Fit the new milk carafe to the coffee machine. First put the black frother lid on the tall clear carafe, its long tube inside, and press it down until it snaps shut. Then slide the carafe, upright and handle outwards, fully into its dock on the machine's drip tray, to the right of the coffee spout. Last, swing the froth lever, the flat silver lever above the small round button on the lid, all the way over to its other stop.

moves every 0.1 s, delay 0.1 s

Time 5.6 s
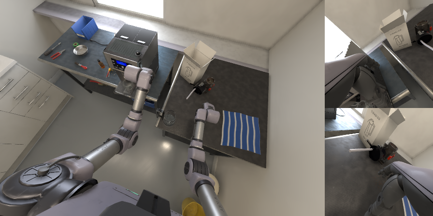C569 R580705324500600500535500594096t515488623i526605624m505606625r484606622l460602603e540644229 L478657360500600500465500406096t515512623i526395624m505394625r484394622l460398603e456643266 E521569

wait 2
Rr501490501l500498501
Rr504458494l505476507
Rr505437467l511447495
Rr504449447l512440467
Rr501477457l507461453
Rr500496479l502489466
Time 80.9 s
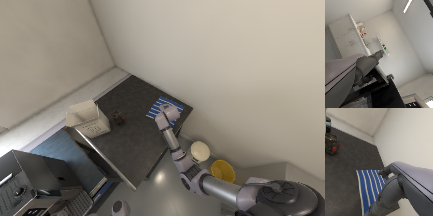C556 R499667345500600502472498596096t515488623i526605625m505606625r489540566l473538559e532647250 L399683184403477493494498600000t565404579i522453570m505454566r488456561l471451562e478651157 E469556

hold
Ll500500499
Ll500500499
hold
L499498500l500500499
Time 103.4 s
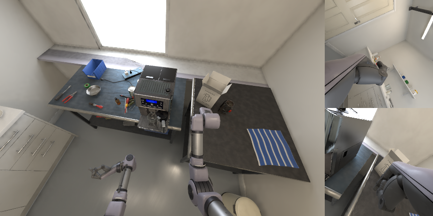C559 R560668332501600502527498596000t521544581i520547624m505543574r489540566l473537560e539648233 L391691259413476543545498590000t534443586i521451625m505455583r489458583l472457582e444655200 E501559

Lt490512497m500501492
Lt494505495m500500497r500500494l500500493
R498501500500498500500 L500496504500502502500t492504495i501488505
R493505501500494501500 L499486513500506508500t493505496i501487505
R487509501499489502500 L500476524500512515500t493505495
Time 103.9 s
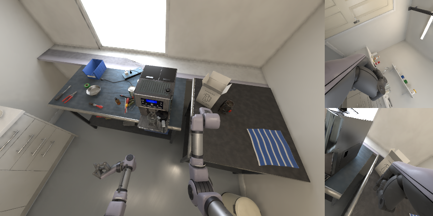C559 R560668332501600502525498597000t521544581i520547624m505543574r489540566l473537560e539648233 L391689261415473545547500588000t531452586i519464619m505457574r489460567l473463559e444655200 E501559

R481512502499484503500 L503467534499516520500t493506496i501486505
R478514502500481504500 L509462539498519523500t494506495i501484506
R476514501501480504500 L515461541497520525500t494506495
R476512500502481504500 L521463540496520525500t494507496
R475511500503481505500 L526465540496520525500t495507496i501482507
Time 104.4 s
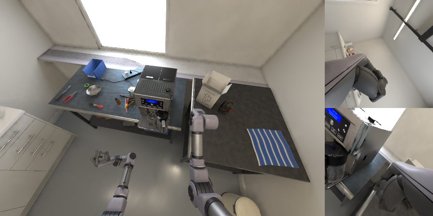C559 R548675332495600501493498600000t521544581i520547624m505543574r489540566l473537560e539648232 L397670281449448568567525570000t531454585i519466619m505457574r489460566l473463559e444655204 E501559

R475510500504481505500 L531470537495519525500
R475509500505481505500 L538473537494519526500
R474508499506482506500 L542477535493518526500t495506496i502481507
R475507498507483506500 L545483532492518526500t496506496
R475505498508483506500 L548488530492518526500
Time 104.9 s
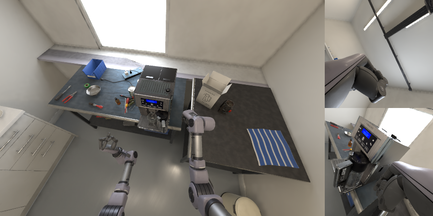C559 R533680332483598508458486590000t521544581i520547624m505543574r489540566l473537560e540649230 L421654303507446584564567538000t531456584i519465619m505457574r489460566l473463559e444655209 E501559

R474503498509483506500 L551493528492517526500t496506496
R474501498510484507500 L554499525491516527500
R475500498511485507500 L554506521490516528500
R475499497511485507500 L555511519490515529500t498502499i500495501
R475497497512486508500 L553517516491514529500t497501499i500498500
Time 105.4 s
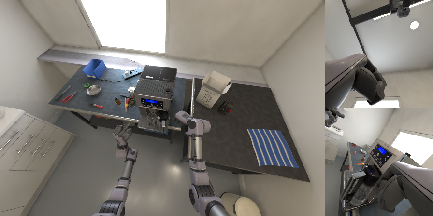C559 R518681332469593519437465569000t521544581i520547624m505543574r489540566l473537560e540650228 L451655316552475582530595510000t527459581i521452625m505457574r489460566l473463559e444654214 E501559

R476496497513487508500 L552523513490514529500t497500499
R477494497514489508500 L549530510490513530500t497500499i500498500
R477492497515490509500 L546535507491512531500t498499499
R478490497516491509500 L542540504491512532500t498499499i500497501
R481489498515493509500 L536541501492511531500i500497501
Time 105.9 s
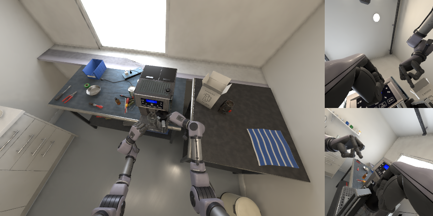C559 R505676331450580535432440541000t521544581i520547624m505543574r489540566l473537560e541651226 L478674321570523568475596493000t523458581i520455624m505457574r489460566l473463559e443653219 E501559

R484490498513495508500 L528539499494509527500t499499499
R488491498510496507500 L520532498495507522500t499499499
R492493499508498505500 L512525497496505517500
R495495500506499503500 L507517498498503511500i500498501
L503508500499502505500t499499500
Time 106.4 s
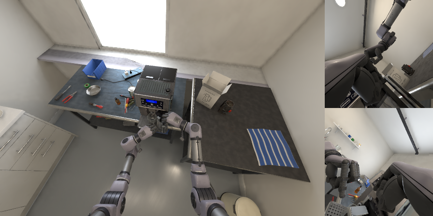C559 R498671331440567545437427525000t521544581i520547624m505543574r489540566l473537560e542651225 L488691320562553557441580490000t522457581i520454624m505457574r489460566l473463559e443653221 E501559

R499499500500499501500
hold
hold
R499506503 L503505503
R499511507 L506510506
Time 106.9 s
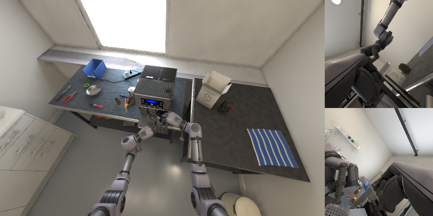C559 R498671331439566544437426524000t521544581i520547624m505543574r489540566l473537560e542651226 L488691320562554556440579491000t521456581i520452625m505457574r489460566l473463559e443653222 E501559

R499514510 L509512509
R499515511 L510513509500499501500
R499514509 L509511509
R500512506 L507509507
R500510503 L506506505
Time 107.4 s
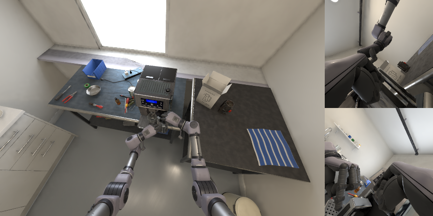C559 R497679336439566544438426525000t521544581i520547624m505543574r489540566l473537560e544649232 L493698325562554557439579490000t521456581i520452625m505457574r489460566l473463559e447650231 E501559

R500507502 L505504503
L503502501
hold
hold
L501500500
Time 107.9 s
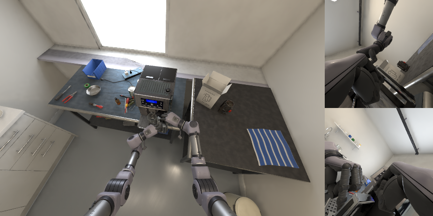C559 R497681336439566544437426524000t521544581i520547624m505543574r489540566l473537560e544649233 L494699325561554557439579490000t521456581i520454624m505457574r489460566l473463559e447650233 E501559

hold
hold
R498500501
R497500501
R496499502
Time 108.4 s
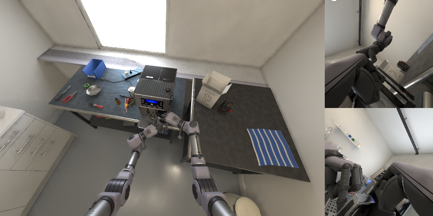C559 R497681336439566544437426525000t521544581i520547624m505543574r489540566l473537560e544648233 L495699325561555557439579490000t521456581i520454624m505457574r489460566l473463559e447650233 E501559

R495500502 Li500498501
R494500502i500501501
R494500502i500504502
R493500503 Li500497501
R493500503 Li500496501
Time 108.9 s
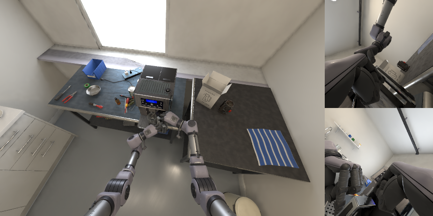C559 R495681337440566544437426525000t520544580i520542622m505543574r489540566l473537560e542648234 L494699325561555557439579490000t521456581i520455624m505457574r489460566l473463559e447650233 E501559

R493500503
R494500503i500506502
R494500504i501506503
R494500504i501507503 Li500495502
R494500504
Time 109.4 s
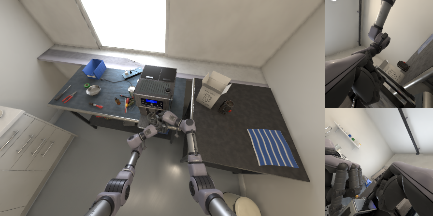C559 R491681339439566544437426525000t521544580i520545624m505543574r489540566l473537560e540647237 L495699325561555557439579490000t521457581i520455624m505457574r489460566l473463559e447650233 E501559

R495500503i501509503 Li500494502
R496500503 Li501494502
Li501493502
Ri501511504
Ri501512504
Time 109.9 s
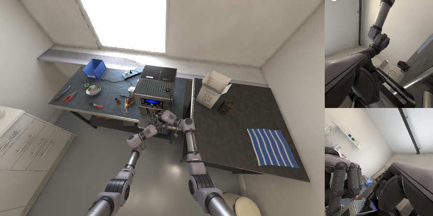C559 R491681340440566544437426525000t521544580i520543623m505543574r489540566l473537560e540646238 L494699325561555557439579490000t521456581i520455624m505457574r489460566l473463559e447650233 E501559

hold
Ri501514504 Li501492503
R498499501
R499495497i501515504
R500491493i502517505 L500500500i501491503
R502488486i501508503 L496498497
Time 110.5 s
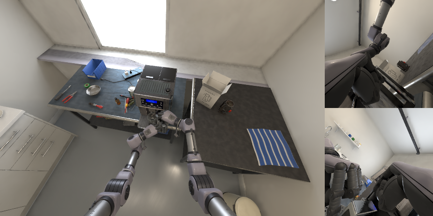C559 R491680339440566544437426525000t521544580i521550625m505543574r489540566l473537560e540647237 L494699325561555557439579490000t521456581i520452625m505457574r489460566l473463559e447650233 E501559

R504487479i499492499 L491495493i500496501
R504485473i499486496 L490492486i500501500
R504484470i499490497 L490490480i500506498
R505483467 L490487473
R503489476i500498499 L492486471i500505499
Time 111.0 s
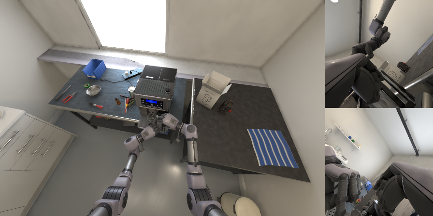C559 R493672326440566545437426525000t521544580i520547624m505543574r489540566l473537560e536652219 L490695318561555557439579490000t521456581i521450625m505457574r489460566l473463559e444653219 E501559

R501495490i500499500 L495490481
Ri500499500
hold
Ri500501500
R501500499i500501500
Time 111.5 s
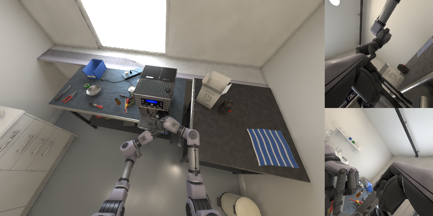C559 R493670321439566544437426525000t521544580i520546624m505543574r489540566l473537560e535652216 L488692312561555557439579490000t521456581i520454624m505457574r489460566l473463559e443654213 E501559

R508497495
R516494490
R524492484
R529490481
R532490479
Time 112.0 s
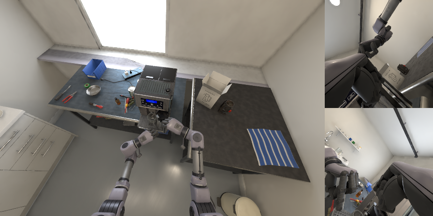C559 R501667316440566544437426525000t520544580i520545624m505543574r489540566l473537560e544654210 L488692312562555557439579490000t521456581i520454624m505457574r489460566l473463559e443654213 E501559

R532490479
R528490482
R522492486
R517494489
R511496492
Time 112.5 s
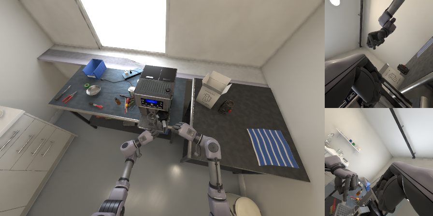C559 R516662307440566545437426525000t520544580i520545624m505543574r489540566l473537560e562654201 L488692312562555557439579490000t521456581i520454624m505457574r489460566l473463559e443654213 E501559

R505498497
hold
hold
hold
hold
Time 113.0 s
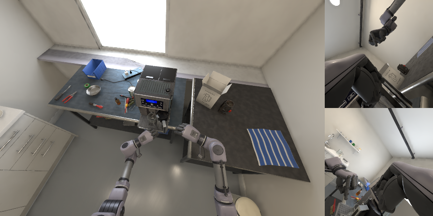C559 R518661305439566544437426525000t520544580i520545624m505543574r489540566l473537560e564654200 L488692312561555557439579490000t521456581i520454624m505457574r489460566l473463559e443654213 E501559

hold
hold
hold
hold
hold
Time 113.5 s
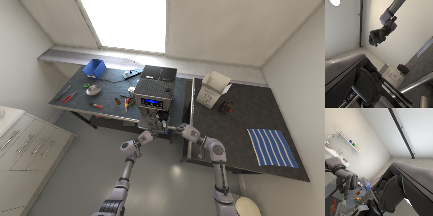C559 R518661305439566544437426525000t520544580i520545624m505543574r489540566l473537560e564654200 L488692312561555557439579490000t521456581i520454624m505457574r489460566l473463559e443654213 E501559

done
